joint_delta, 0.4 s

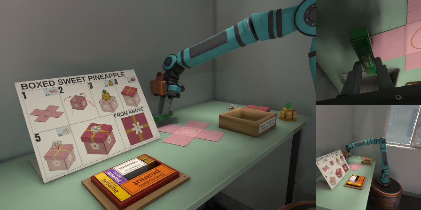R joints -16 10 100 27 71 -99, 691 288 65, -12 42 -90, -96 -27 0, 25. Camera -58 865 335, 78 -57 -24, -60 -80 -5

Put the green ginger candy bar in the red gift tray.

R430392617503446592497
